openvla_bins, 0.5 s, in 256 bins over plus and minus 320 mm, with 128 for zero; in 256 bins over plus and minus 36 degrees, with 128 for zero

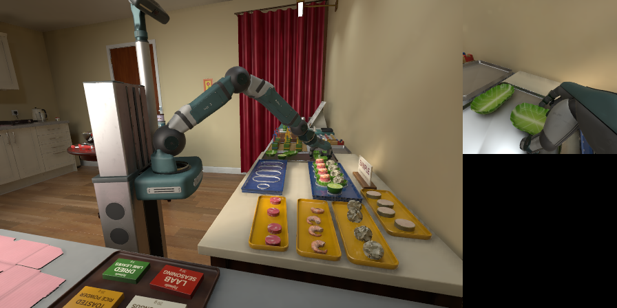R 448 15 1142, 16 69 71, 97 2 -25, 46, tips 15 5 124, 15 89 125, 6 44 75. Base. Camera 314, -4 -97 -23

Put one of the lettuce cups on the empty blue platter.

128 128 128 128 128 128 89 128 132 128 128 124 128 128 128 128 128 128 128
